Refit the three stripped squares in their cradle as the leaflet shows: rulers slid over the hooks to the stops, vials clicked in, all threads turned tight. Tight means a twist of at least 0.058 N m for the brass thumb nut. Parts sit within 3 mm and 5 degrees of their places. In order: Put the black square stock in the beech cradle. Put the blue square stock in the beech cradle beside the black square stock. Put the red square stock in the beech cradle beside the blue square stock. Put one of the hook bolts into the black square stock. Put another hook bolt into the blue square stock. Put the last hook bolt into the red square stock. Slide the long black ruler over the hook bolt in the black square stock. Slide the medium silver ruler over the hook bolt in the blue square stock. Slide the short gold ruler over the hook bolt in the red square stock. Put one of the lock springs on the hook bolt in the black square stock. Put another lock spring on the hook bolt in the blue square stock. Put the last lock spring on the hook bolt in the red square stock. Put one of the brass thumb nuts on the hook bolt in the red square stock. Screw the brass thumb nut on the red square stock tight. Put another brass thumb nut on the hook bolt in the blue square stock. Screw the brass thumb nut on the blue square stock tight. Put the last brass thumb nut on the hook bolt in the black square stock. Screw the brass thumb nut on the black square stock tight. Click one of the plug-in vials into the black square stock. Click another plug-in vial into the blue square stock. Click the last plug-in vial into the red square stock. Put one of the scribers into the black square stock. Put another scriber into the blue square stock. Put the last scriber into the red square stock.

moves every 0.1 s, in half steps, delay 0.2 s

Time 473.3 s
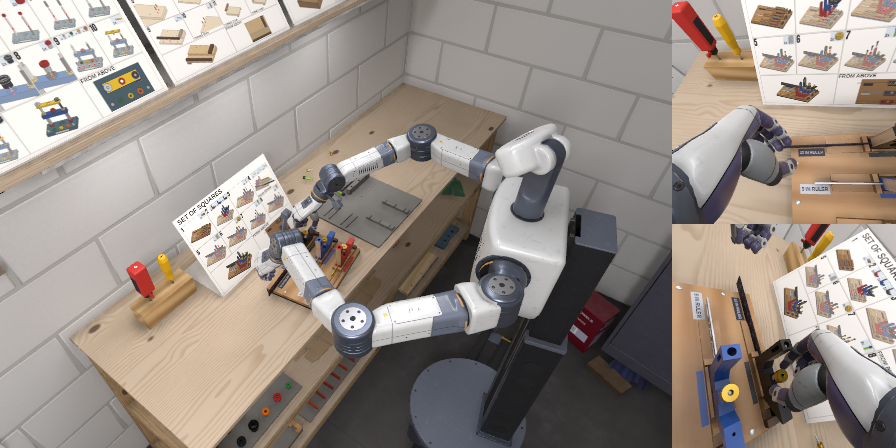C544 R473786538500600500408500461014t515526624i515567625m506543573r490541565l478539558e570722577 L454773487526591533596476490018t515469624i521436625m504437625r488436622l473434610e510722397

Rl501500501
hold
Rt500505500i500496500
R496500499i500495500
R494500501500502500500i500495500
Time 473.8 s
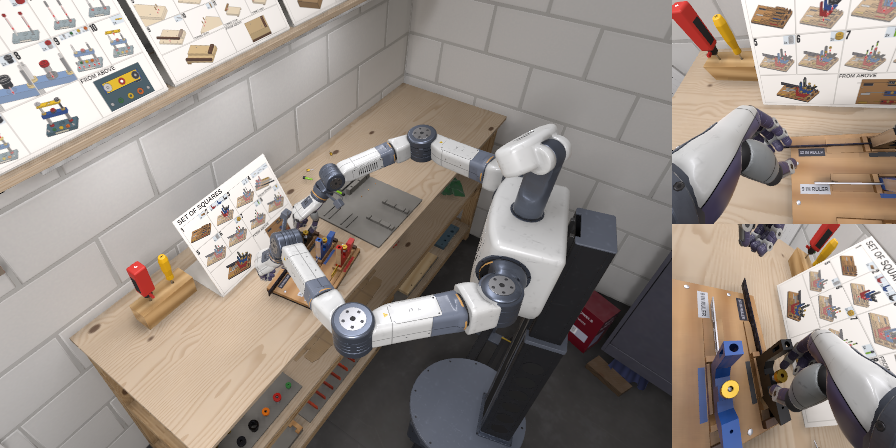C544 R473786538500600500409500460014t515526624i515567625m507544574r490540566l479539559e570722577 L454773487526591533596476490018t515469624i521436625m504437625r488436622l473434610e510722398

R494502501500522500500t500504499i500496499e495478495
R498502502500550500500t500506498i501494498m500500497r500500497l500500498e495468495 Le500500500
R500502498500568500500e495484495 Le500500500
R503502496500580500500m500500497r500500497l500500497e494524491 Le500500498
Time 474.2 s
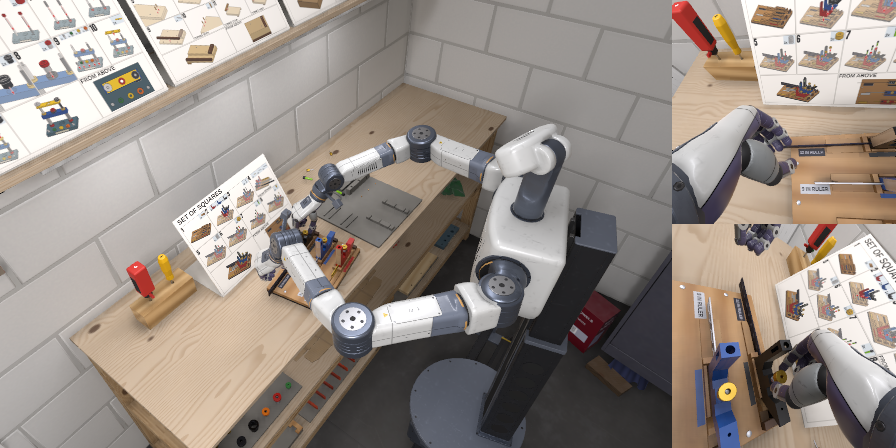C544 R472786538500600500405500468007t515531624i515562625m507544574r490540566l479539559e569719576 L454773487526591533596476490018t515469624i521436625m504437625r488436622l473434610e510722398

R500504498500596500500t501506499i501495499m500500497r500500497e482552476
R498502500500612500500m500500497l500500498
R498504500500624500500m500500497r500500497l500501498
R498502500500630498500m500500497l500501498
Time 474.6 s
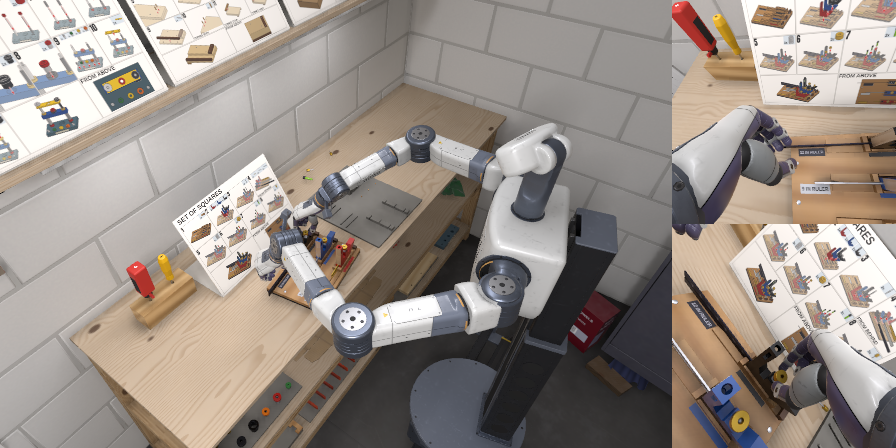C544 R472786538500600500403500524006t515532624i516562625m507544570r491540562l479540556e566725573 L455773487526591533596476490018t515469624i521436625m504437625r488436622l473434610e510723398

R500502498502630498500
R502502498502620498500t501504499i500496499l500500499
R502502498502578498500t500501500i500499500m500500501l500500501
R502502498500524498500t500499500i500501500r500500501
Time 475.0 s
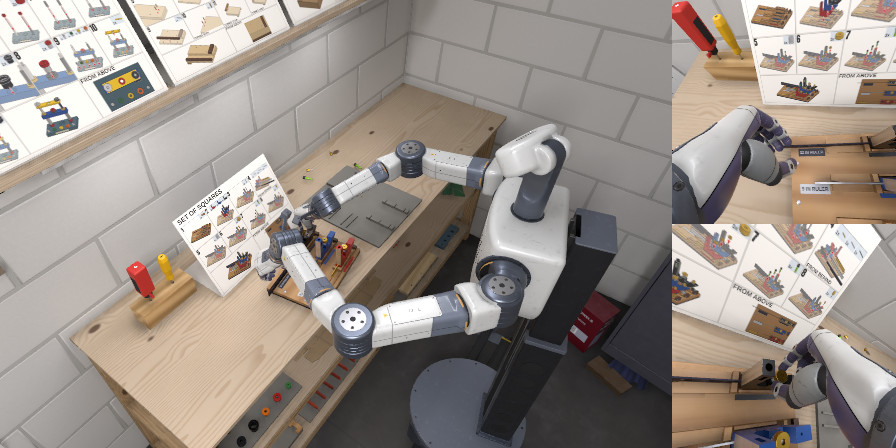C544 R472786538499600500454500589006t515532624i516562625m507544566r491540559l479541554e555728554 L455773487526591533596476490018t515469624i521436625m504437625r488436622l473434610e510723398

R502500500500454498500t500496500i500503500e518492546
R502498502500402498500i500503500
R503498505500376500500t500497500m500500501e559486617
R502500500498372500500t500498500m500499503r500500502l500499502
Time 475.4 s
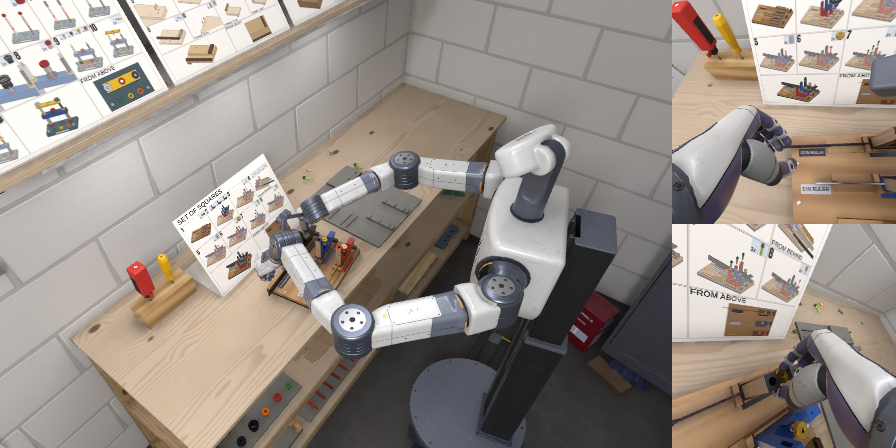C544 R472786537500600500456500590010t515530624i516564625m507544567r491540560l478541555e557727558 L454773487526591533596476490018t515469624i521436625m504437625r488436622l473434610e510722398

R502500498498378500500i499501500m500499504l501498503e557494584
R500498498498388500500t500499500r500500502e542488559
R500498500500398502500m499500502r500500502l500500502
R498496502498408502500t500499500m499500502
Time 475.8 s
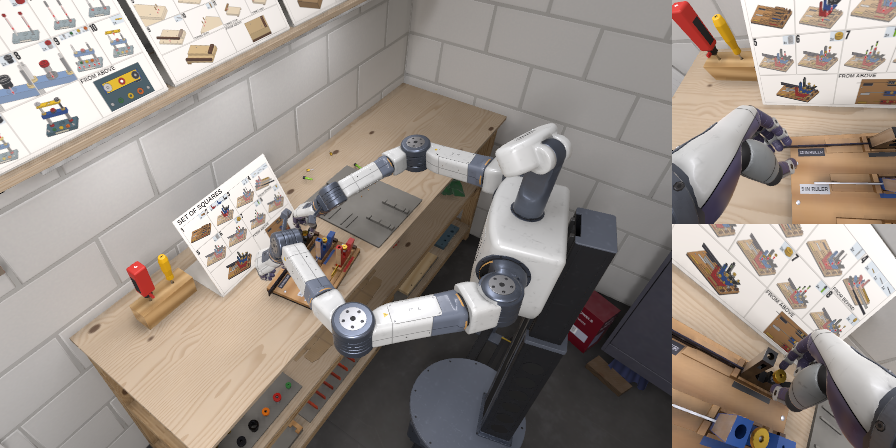C544 R472786538501600501405501530012t515527624i515567625m507543571r491540562l479539557e567726574 L455773487526591533596476490018t515469624i521436625m504437625r488436622l473434610e510723397

R498498502498414502500m500500502r499500502l500500502
R498498502498430502500t500504500i500495500m500501502r499500503
R498500500498460502500
R500502498498498500500t500504500r500500501
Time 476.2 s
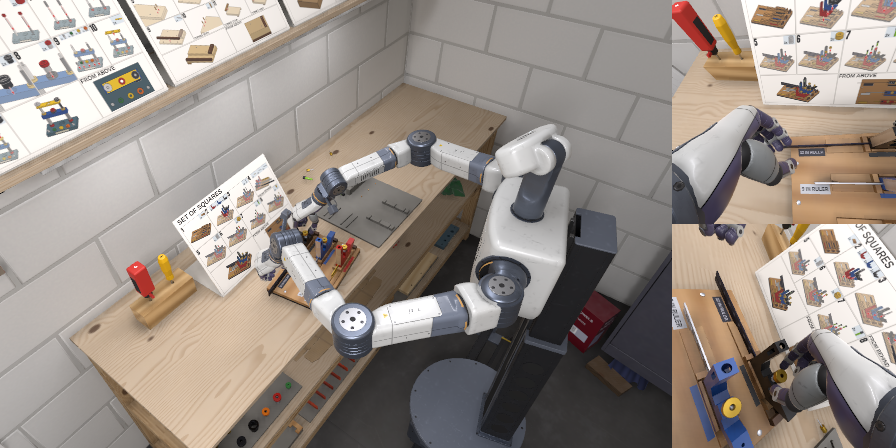C544 R472786538500600501405501470013t515527624i515567625m506543573r490540565l479539559e570728577 L455773487526591533596476490018t515469624i521436625m504437625r488436622l473434610e510723397

R500502498500538500500i501496499e504500503
R502500500500566500500t501506499i501492498m500500497r500500497l501500498e504516501
R500502500500582500500l501500497e498522491
R500502500500592500500t501507498m500500497r500500497
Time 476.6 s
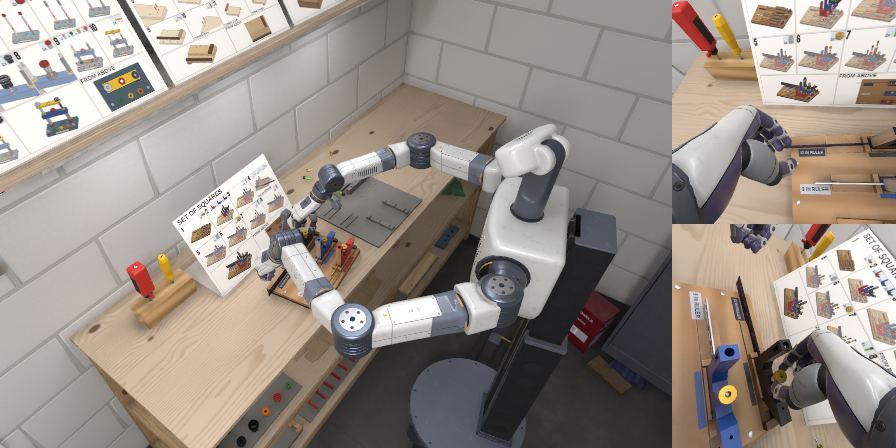C544 R472786538500600500403500474007t515530624i516562625m506544574r490540566l479539560e571730577 L454773487526591533596476490018t515469624i521436625m504437625r488436622l473434610e510722398

R498502500502602500500m500500497r500500497l501500497
R500502498502614500500t501506499i501495499m500500497r500500497
R500502500502622500500t501505499m500500497r500500497l500500498
R500502498500630500500m500500497r500501498l500501498e435504394
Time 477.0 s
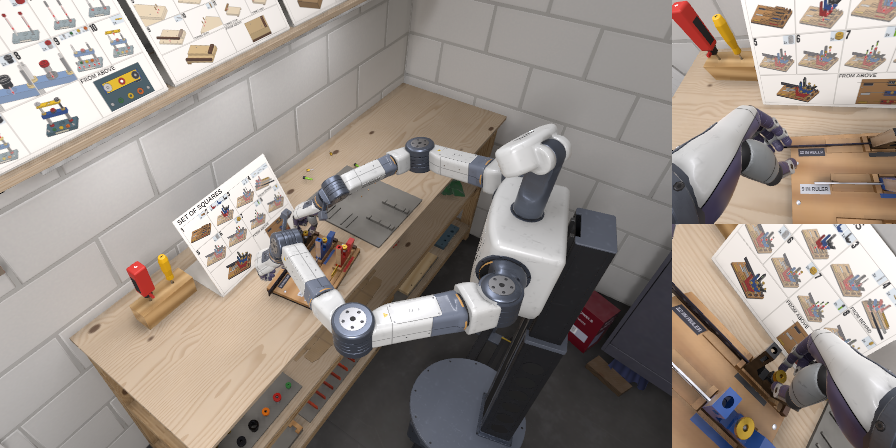C544 R472786538500600500407500536006t515531624i515561625m506544570r490540562l479539556e566732571 L455773487526591533596476490018t515469624i521436625m504437625r488436622l473434610e510723398

R498502498500630498500t500504499i500496499r500501499l500501499
R501502496502596498500t500502500i500498500m500500501
R503502496502550498500t500499500i500501500r500499501l500499501
R502500500500480498500t501497500i500502500
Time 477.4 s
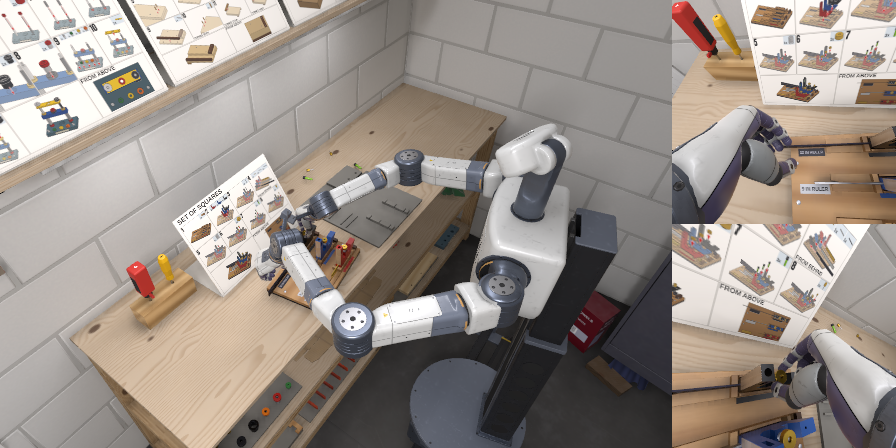C544 R472786538499600499464500593006t514531624i516561626m506544567r490540560l479540554e555733551 L455773487526591533596476490018t515469624i521436625m504437625r488436622l473434610e510723398

R502498502500420498500t501495500i500504500e533492582
R501498504500382498500
R502498500500370500500t500498500i500504500m500500502r500500502l501500502
R502500498498374500500m500499503r500501504l500500503e558498590
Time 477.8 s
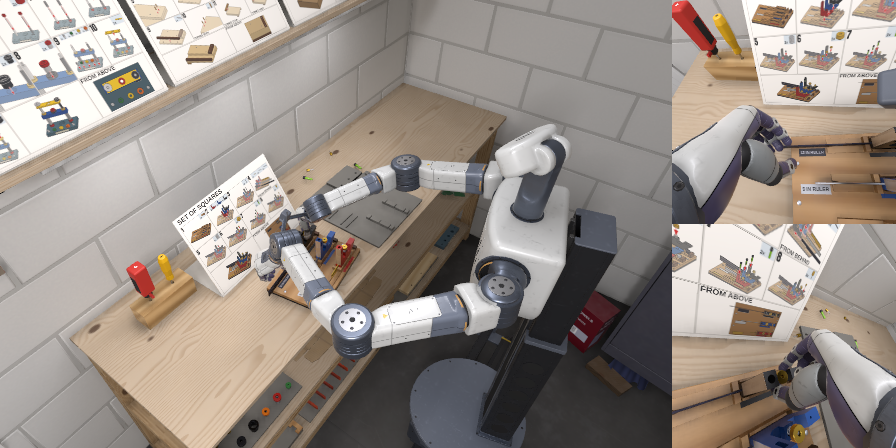C544 R472786538500600500446500584012t515527624i516565626m506544568r490539560l478539555e560732561 L454773487526591533596476490018t515469624i521436625m504437625r488436622l473434610e510723398

R500500498498382500500m500499504
R500498500498392502500r500501503l500500502e535486549
R498498500498402502500m500500502l501500502
R498496502498412502500m500500502
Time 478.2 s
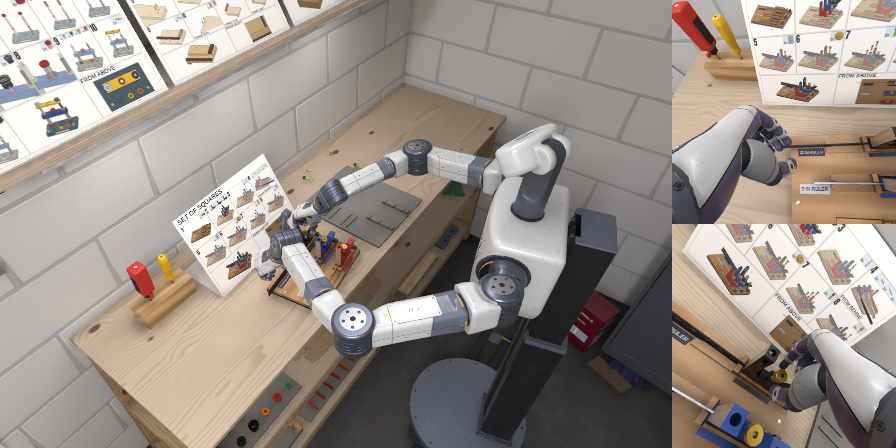C544 R472786537501600501402501518014t515526624i516568626m507543572r490540564l478539558e569731575 L455773487526591533596476490018t515469624i521436625m504437625r488436622l473434610e510723397

R498498502498424502500t500505500i500494500
R498498502498452502500
R500500500500488502500t500501500i499497499
R500500498500532500500t500505499i500493498m500500499r500500499l500501499
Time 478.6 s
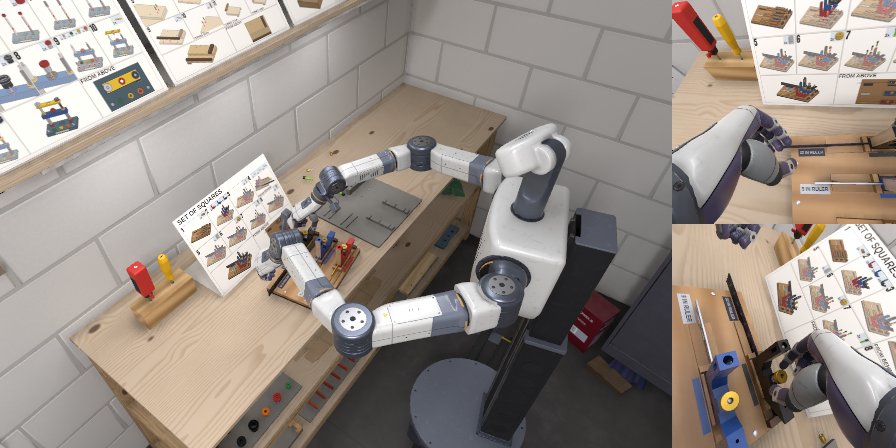C544 R472786538500600500407501463010t515529624i516565626m507543574r490540566l479539559e571733576 L455773487526591533596476490018t515469624i521436625m504437625r488436622l473434610e510723397

R500502500500566500500t500501500i500499500m500501500r500500501l500501500
R500502500500584500500t501503499i501496499m500500499r499500500
R500502500500594500500t501506498i501492498m500500497r500500497l500500498
R500502500500604500500r500500497
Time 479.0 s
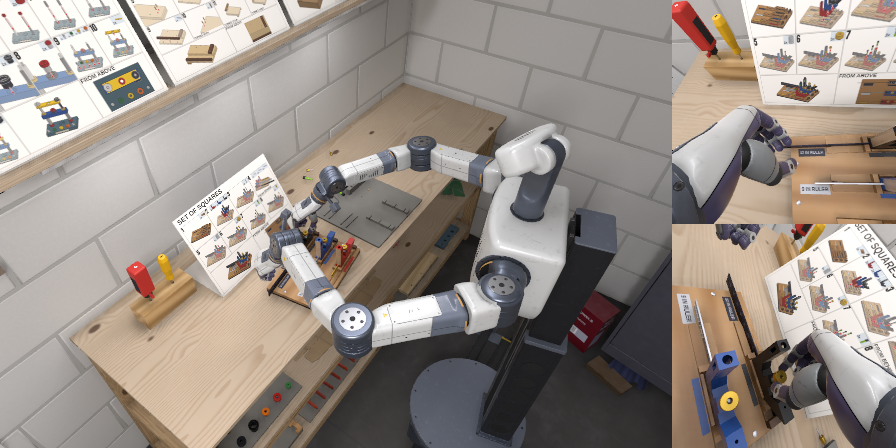C544 R472786538500600500401500487007t515531624i515562626m507544574r490540566l479540559e570731576 L455773487526591533596476490018t515469624i521436625m504437625r488436622l473434610e510723398

R498502500502614500500m500500497r500500497l500500497
R500502498502624500500m500500497r500500497l501500498
R500502498502630500500m500500497l501501498
R500502498500630500500i501495499r500500498l500500498e436502378
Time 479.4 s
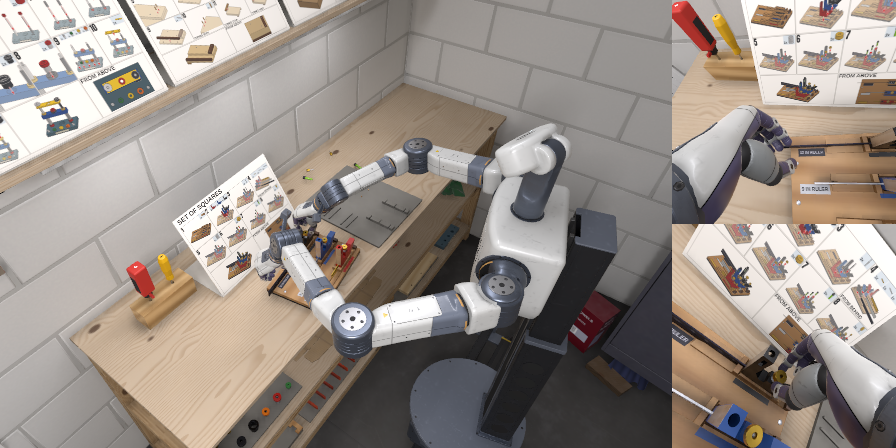C544 R472786538500600500416500554006t515531624i516560625m507544570r490540562l479540556e563732566 L455773487526591533596476490018t515469624i521436625m504437625r488436622l473434610e510723398

R501502496500596498500t500503499i500498499m499500500r499500500l500500499
R503500496500550498500t500499500i500501500m500500502r500500501l500499501
R502500500500480498500t501497500i500502500
R500500502500420498500t501496500i500503500r500500501l500500501
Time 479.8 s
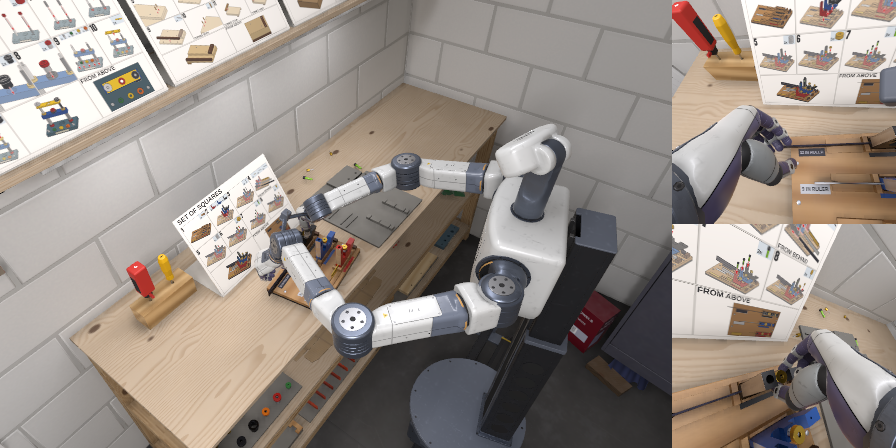C544 R472786538499600500474500597007t514531624i515561625m506544568r490540560l479540554e554732549 L454773487526591533596476490018t515469624i521436625m504437625r488436622l473434610e510723398

R502502502500382498500e556496612
R502502500500370500500t500499500i500504500m500500501r500500502l500500502
R502500500500374500500m500500502
R500498498498382500500t500500501r500500502e548492568
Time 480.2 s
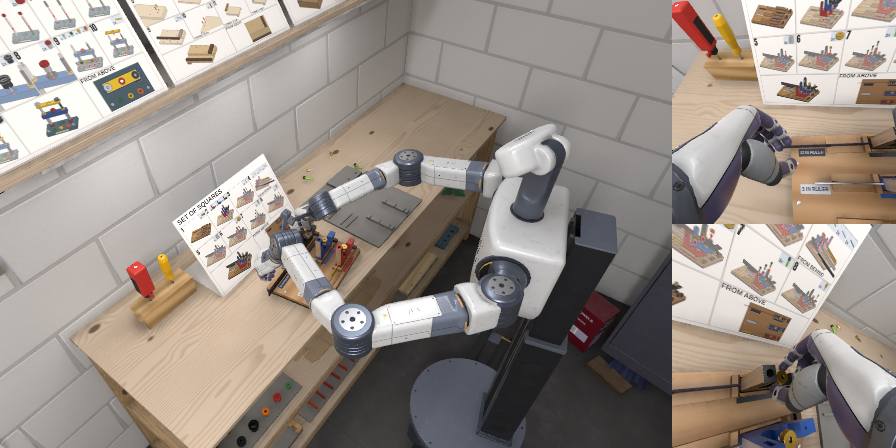C544 R472787538501600500429500571012t515527624i515564625m507544570r490540562l478540556e563732566 L455773487526591533596476490018t515469624i521436625m504437625r488436622l473434610e510723398

R500498498498392502500t500499501m499500502r500500502l500500502e535484549
R498498500498402502500m499500502r500500502
R500498502498410502500i499500500r500500502
R498498502498424502500t500506500i500495500m500500501l501500501
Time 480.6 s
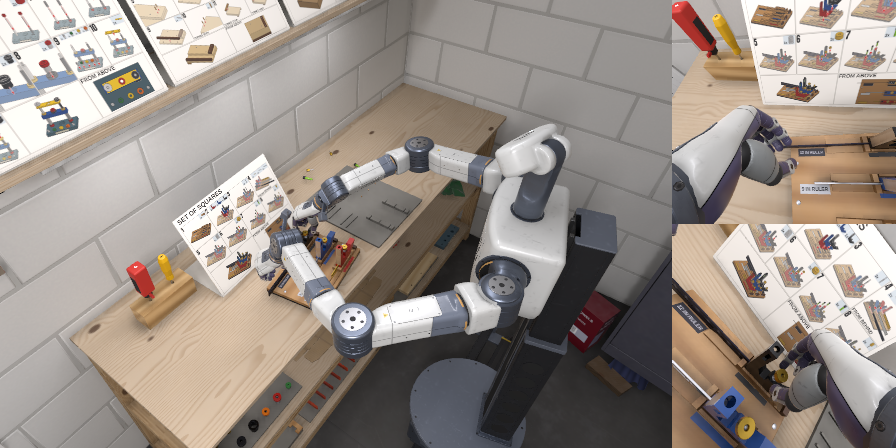C544 R472787537501600501400501502014t515526625i516567625m506544573r490540565l478539558e570730576 L454773487526591533596476490018t515469624i521436625m504437625r488436622l473434610e510723397

R498500502498454502500t500506500i500495500
R498500500498490500500t500503499i500498499
R500500498498532500500t500507498i500494498m500500499r500500498l500500499
R500500500500566500500t501508498i501492498m500500497r500500497l500500497e502494502
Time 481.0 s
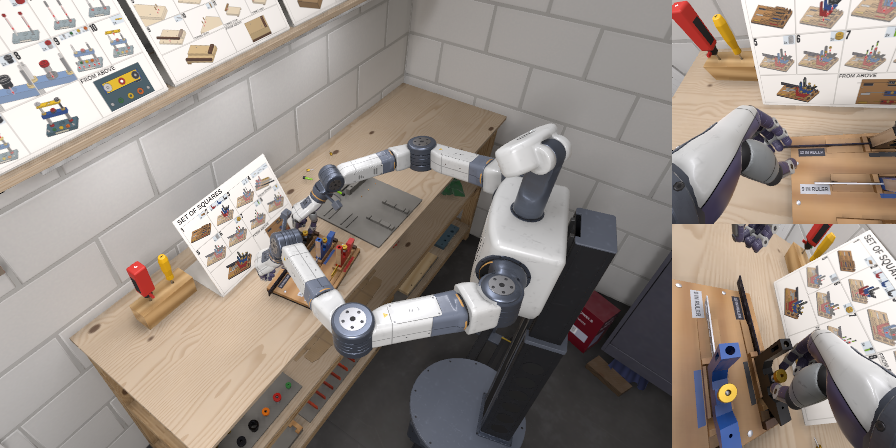C544 R472786538500600500408500460007t515531625i516563626m506544574r490540566l479539560e570732576 L454773487526591533596476490018t515469624i521436625m504437625r488436622l473434610e510723397

R500500500500584500500r500500497
R500500500500596500500m500500497r500500497l501500497
R500500498500604500500m500500497r500500497
R498500498502614500500m500500497r500500497l500501498e452496440
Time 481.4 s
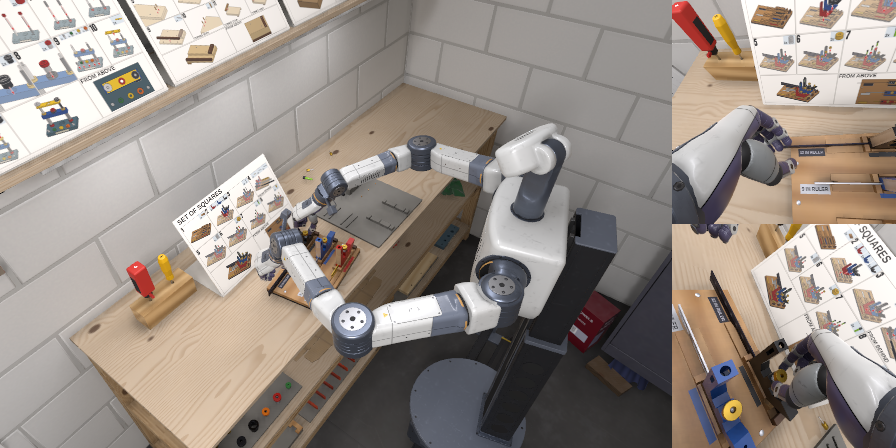C544 R472787538501600500400501501005t515532624i516562625m506544571r490540563l479539557e569731575 L455773487526591533596476490018t515469624i521436625m504437625r488436622l473434610e510722398

R498500498502622500500m500500497r500500497l500500498
R498500500502628498500
R500500498502630498500t500506499i500495499m500500498r500501499l500500499e438502376
R502500498502598498500t500503499i500498499m500500499
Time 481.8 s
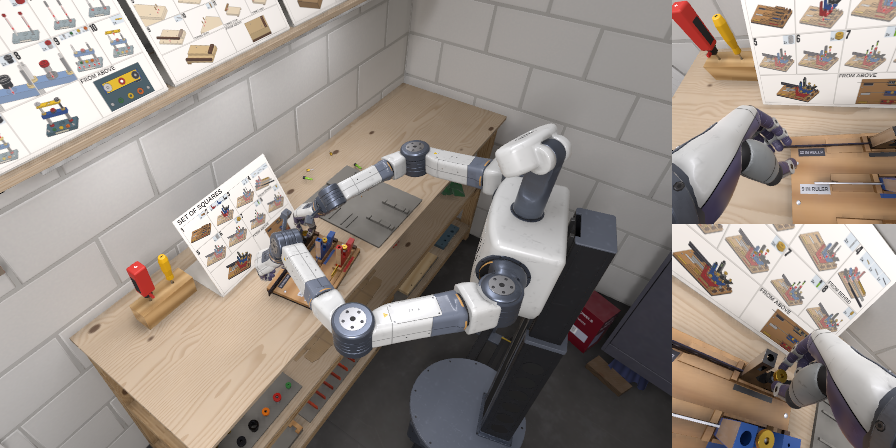C544 R472787538499600499429500571005t515532624i516562625m506544567r491540559l479540554e560732562 L455773487526591533596476490018t515469624i521436625m504437625r488436622l473434610e510723398

R502498498502550498500t500499500i500501500m500500501r500500501l500500501
R502500500500480498500t500497500i500502500l500500501
R500500502500420500500t500496500i500503500
R502500502500382500500t501497500e554492614
